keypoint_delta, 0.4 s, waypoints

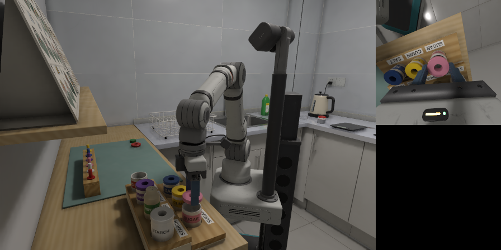R 13 328 532, 0 100 0, 19 0 -98, 53. Base. Camera 435, 0 24 97, 100 0 0

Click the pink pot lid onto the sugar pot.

R500502500500500491497500507 B501500500
